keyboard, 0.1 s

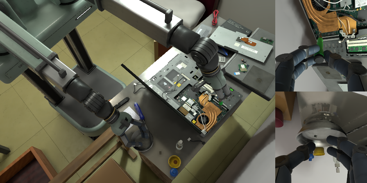R -60 792 220, 61 71 -36, 50 1 87, 20, tips 0 -19 146, 12 18 147, -12 18 147. L 240 695 358, 39 92 -10, -36 25 90, 6, tips 0 11 145, 12 -11 146, -12 -13 146. Camera 828, -8 87 48, 100 10 0

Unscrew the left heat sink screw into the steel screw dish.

L> a1 r1 w1 i1 e5 l1 x6
